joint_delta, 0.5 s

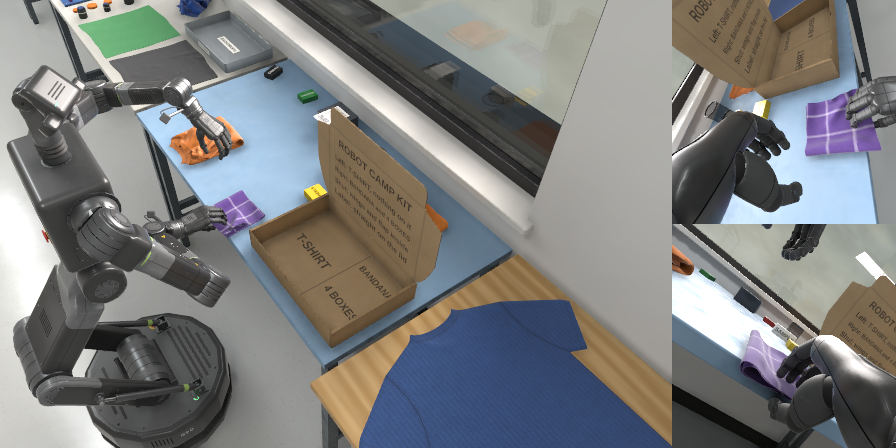R joints 36 13 -102 103 -45 -96 98, 362 39 0, 64 2 -77, 77 2 64, 28, tips 15 27 123, 21 69 125, 4 70 125, -13 69 122, -28 71 110. L joints 60 53 -56 111 81 -67 -10, 444 163 172, 0 0 -100, -50 86 0, 43, tips 14 -18 125, 21 -76 125, 4 -76 125, -13 -77 122, -27 -79 109. Torso joints 321. Base. Camera -55 -1234 1385, 39 55 -74, 82 -57 1

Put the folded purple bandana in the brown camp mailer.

R500500502506500497495489t500508499i500493500m500494500r500493500l500493500 L500500500500500500500501t500500500i500500500m500499500r500500500l500500500 B500500500
